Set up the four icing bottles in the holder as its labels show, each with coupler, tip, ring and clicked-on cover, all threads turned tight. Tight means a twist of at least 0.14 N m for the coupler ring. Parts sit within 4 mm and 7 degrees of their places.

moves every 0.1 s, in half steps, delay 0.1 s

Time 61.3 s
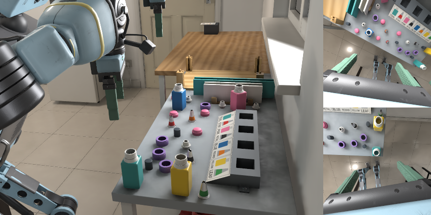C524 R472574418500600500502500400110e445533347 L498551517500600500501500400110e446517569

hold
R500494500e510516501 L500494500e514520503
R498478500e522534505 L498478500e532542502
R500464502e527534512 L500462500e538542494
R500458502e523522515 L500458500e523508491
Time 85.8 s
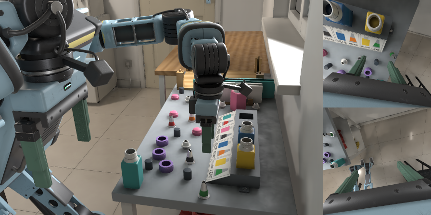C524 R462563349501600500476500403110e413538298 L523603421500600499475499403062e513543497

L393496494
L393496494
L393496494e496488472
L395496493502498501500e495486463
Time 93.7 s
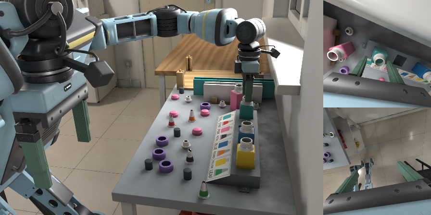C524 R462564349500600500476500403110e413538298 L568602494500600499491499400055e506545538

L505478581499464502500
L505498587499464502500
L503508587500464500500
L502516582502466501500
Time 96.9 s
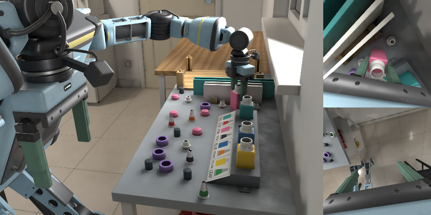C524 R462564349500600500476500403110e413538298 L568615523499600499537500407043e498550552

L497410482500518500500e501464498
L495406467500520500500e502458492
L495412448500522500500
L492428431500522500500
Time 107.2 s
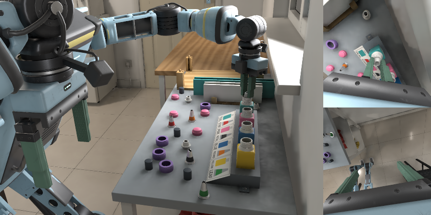C524 R462564349500600500476500403110e413538298 L567601491500600499552500414018e506543537

hold
hold
hold
L493490502500506500500
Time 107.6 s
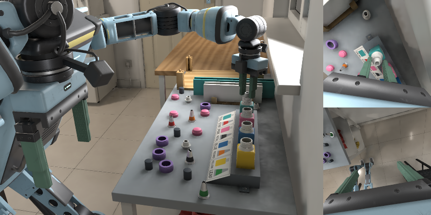C524 R462564349500600500476500403110e413538298 L567601491500600499552500414030e506543537

L480470502500514500500
L455470505500522500506
L420492507500530500500
L398516511500534500500e457504571
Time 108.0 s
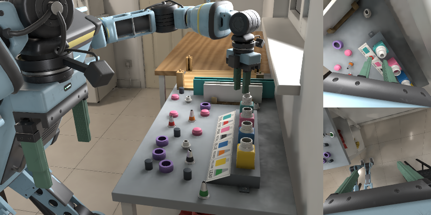C524 R462564349500600500476500403110e413538298 L560597491500600500540500408036e504542541

L394530512500536500500e454504568
L396536510500536500500
L399540509499536502500
L396544510499536502500
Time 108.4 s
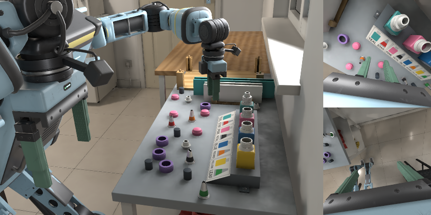C524 R462564349501600500476500403110e413538298 L537603494500600500514500401036e494543555

L396542510499536502500
L399540509500534500500
L401540509500534500500e463510531
L418532508499528502500
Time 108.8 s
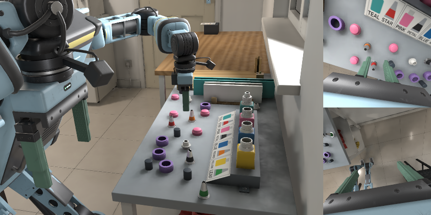C524 R462564349500600500476500403110e413538298 L515612496501600500487500401036e485548565

L444522506499520502500
L468514503499512502500
hold
L498500499
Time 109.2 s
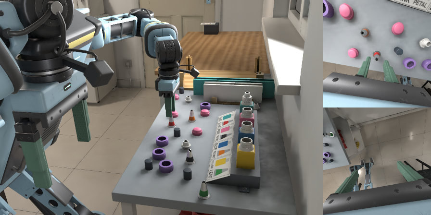C524 R462564349500600500476500403110e413538298 L504617497500600499474499403036e480549569

hold
hold
L502518501
L504536501
L504542501
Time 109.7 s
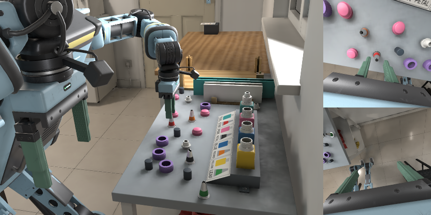C524 R462564349500600500476500403110e413538298 L504619497499600499474499403036e480550569

L502538501
L500528500
L500516500
hold
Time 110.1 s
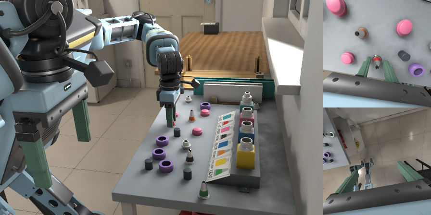C524 R462564349500600500476500403110e413538298 L504626497499600499474499403036e481553568

L500502500
L500500500501500498479
hold
hold
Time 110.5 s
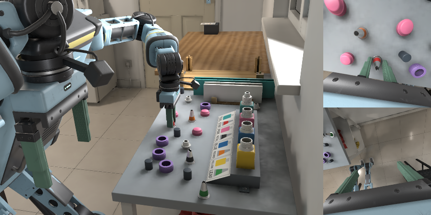C524 R462564349500600500476500403110e413538298 L504627497500600499474499403023e481553568

hold
L502496501
L509478499500500500492
L521458498
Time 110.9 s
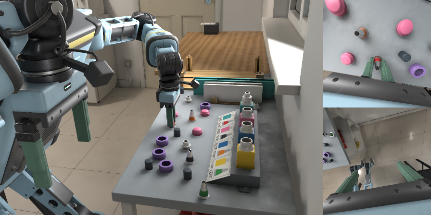C524 R462564349500600500476500403110e413538298 L504626497500600499474499403020e481553568

L547448496e514476490
L571444493e525474480
L585444490e534474471
L588448491
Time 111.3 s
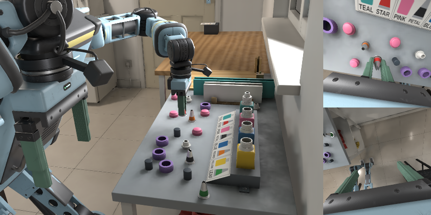C524 R462564349500600500476500403110e413538298 L516615496500600499474499403020e484549566

L588448491
L588450491
L590452492
L593452491
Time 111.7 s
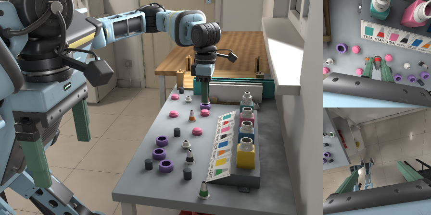C524 R462564349501600500476500403110e413539298 L536603494500600499474499403020e492544559

L591454490
L590458492e538478443
L592470493e538478438
L588482491
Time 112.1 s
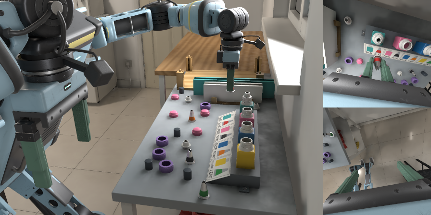C524 R462563349501600500476500403110e413539298 L556593492499600499474499403020e500541547

L560504495
L530518499
L510518501
hold
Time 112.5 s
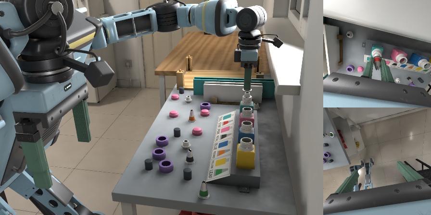C524 R462564349500600500476500403110e413539298 L567595491500600499474499403020e506540537

hold
hold
L500504500
L500508500
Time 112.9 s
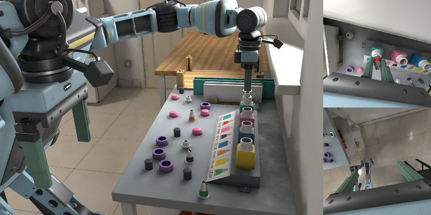C524 R462564349500600500476500403110e413539298 L567595491500600499474499403020e506541537

L500510500
L500510500
L500510500
L500510500
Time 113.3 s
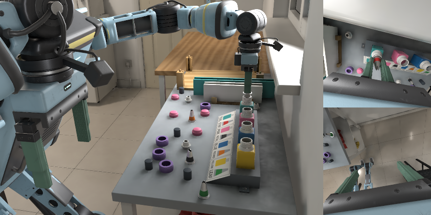C524 R462564349500600500476500403110e413539298 L567597491500600500474499403020e506542537

L500510500
L500510500
L500510500
L500508500
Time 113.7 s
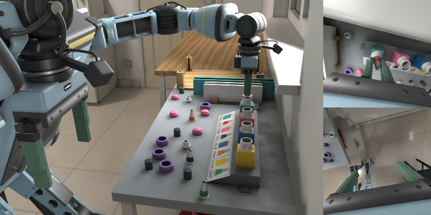C524 R462564349500600500476500403110e413539298 L567599491500600500474500403020e506543537

hold
L500502500
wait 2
L500502500500500500512
hold
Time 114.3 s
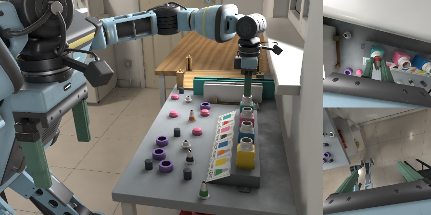C524 R462564349500600500476500403110e413539298 L567600491500600499474499403020e506543537

hold
hold
L500488500500494500500
L499466502500482500500
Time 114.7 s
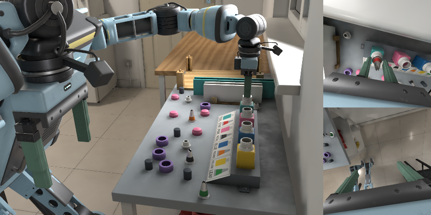C524 R462564349500600500476500403110e413539298 L567600491500600500475499403032e506543537

L490446512500468500500
L475436532500458500500
L463456552500452500522e467478553
L452496567499448502500e458496569
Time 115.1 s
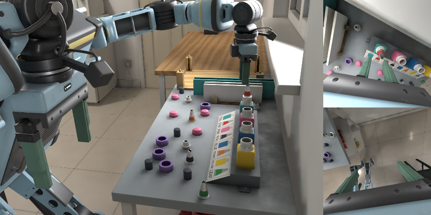C524 R462564349500600500476500403110e413539298 L564589495501600499500499400032e504539541

L447532572499448502500e452512573
L450552568499450502500
L453558565499450502500
L452560563500448500500
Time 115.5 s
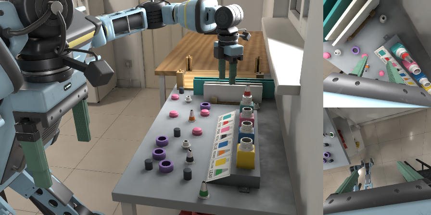C524 R462564349500600500476500403110e413538298 L553596510500600499539499408054e493541556

L454562561502448501500
L455566559499450502500
L461568553499450502500
L465570546500452500500
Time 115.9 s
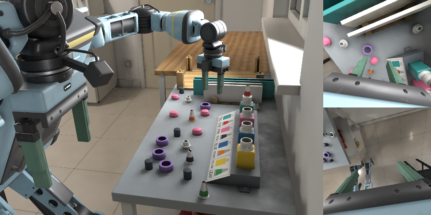C524 R462564349500600500476500403110e413538298 L542610524500600499571500429054e482546568

L475562534500462500500
L486546519500474500500
L496528507500484500500
hold
